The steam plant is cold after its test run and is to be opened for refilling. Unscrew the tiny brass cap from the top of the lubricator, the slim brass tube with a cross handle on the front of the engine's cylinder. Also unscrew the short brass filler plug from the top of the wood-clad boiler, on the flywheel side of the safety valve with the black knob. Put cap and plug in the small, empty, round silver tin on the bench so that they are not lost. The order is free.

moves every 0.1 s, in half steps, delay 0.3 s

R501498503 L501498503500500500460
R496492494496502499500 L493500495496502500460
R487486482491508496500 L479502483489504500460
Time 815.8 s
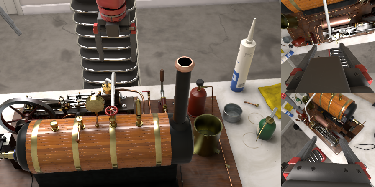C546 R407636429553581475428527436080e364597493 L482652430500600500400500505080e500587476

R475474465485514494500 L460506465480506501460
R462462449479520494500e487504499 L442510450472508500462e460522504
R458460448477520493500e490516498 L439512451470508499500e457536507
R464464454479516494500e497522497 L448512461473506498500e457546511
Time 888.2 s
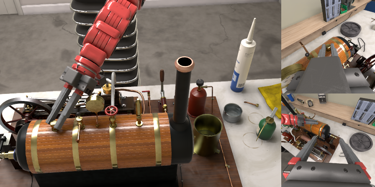C546 R389620409548562438415516450080e361604493 L444656373449551430419499559016e492623470

L504494501498444499500e444484534
L502492501498440499500
L502492501497438501500
L502494501497438503500
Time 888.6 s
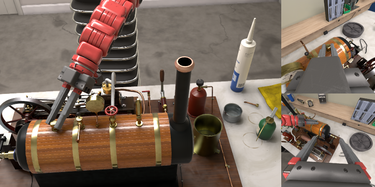C546 R389620410548562438415516450080e361604493 L444657373462551423411500545016e488619473

R502494507 L504496501497436503500
R500496506 L504496501496436500500
L504496501497434501500
R502500501 L504496501497436501500
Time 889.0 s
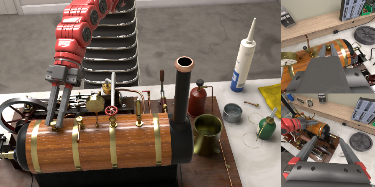C546 R389620409548563438415516450080e361604493 L445656373489551415401500513016e469629479

L504496501497440501500
R505500498 L506496502497446501500
L505494504499458502500
L505494504499472502500
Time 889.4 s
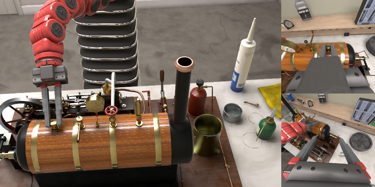C546 R389620410548562438415516450080e361604493 L445656373519550416402501479016e452628477

hold
hold
hold
hold
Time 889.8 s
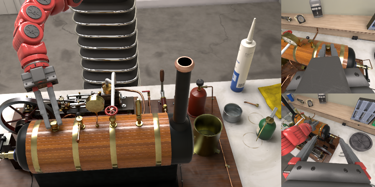C546 R388620409548562438415516450080e361604493 L446656373534550420408501461016e443619474

L500492504499502502516
hold
L502496505500506500500
L503500503500518500500
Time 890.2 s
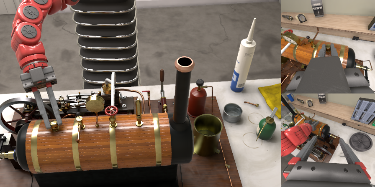C546 R389620409548562438415516450080e361604493 L445656373534550421408500460022e443618474

L503500503500532500500e557554513
R503496503 L501498503499544502500
L503500503499554502500
L503496503499564502500
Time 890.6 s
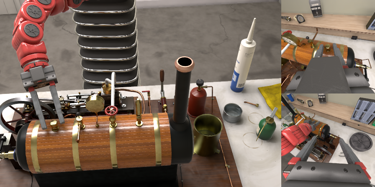C546 R389620409548562438415516450080e361604493 L445656373528550418405500467032e446623475

L502492501497570501500e628502508
R503498503 L499488502497574501500e645474495
L496484500495574502500e655448480
L496490505497574501500e655428469
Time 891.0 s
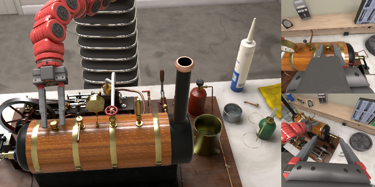C546 R388620409548562438415516450080e361604493 L445657373503552414400500497032e461630479

L502496507499568502500e638432458
R501498503 L511502506501562503500
L513498505501554503468
L509494505499544502500
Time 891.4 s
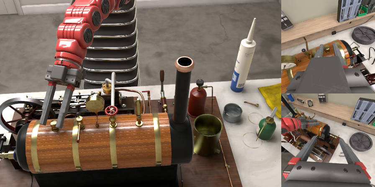C546 R389620409548562438415516450080e361604493 L443656373470551419406501535032e482622475

L499492508497532501500
hold
L504494501498498499500
R504496506 L506496500500474500500
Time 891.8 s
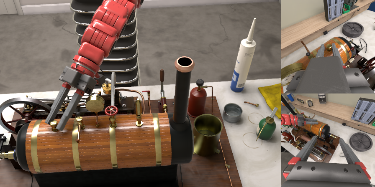C546 R389620409548562438415516450080e361604493 L444656373450551430418500558017e491622471

L508496501500454500500
L504494501498444499500
L502492501497440501500
L502492501497438501500
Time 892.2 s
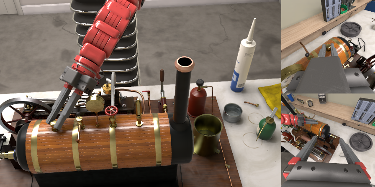C546 R389620410548562438415516450080e361604493 L444656373457551425413500550016e489621472

R503496503 L504494501497436503500
L504496501497436501500
L504496501497436501500
R501498503 L504498501497436501500
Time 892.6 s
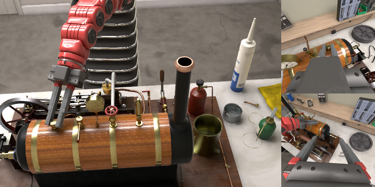C546 R389620409548563438415516450080e361604493 L445656373483551416402500520016e473627478

L506496502497436501500
L506496502497442501500
L506496502499446502516
R504500500 L505494504499460502500
